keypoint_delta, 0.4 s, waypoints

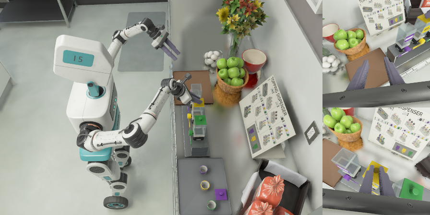R 161 1072 870, 62 75 23, 35 1 -94, 15. L 52 1042 1203, 67 69 -27, -37 0 -93, 45. Base. Camera 2283, -3 79 61, 100 4 0

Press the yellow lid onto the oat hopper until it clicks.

R505518503500504482489504510 L500500500
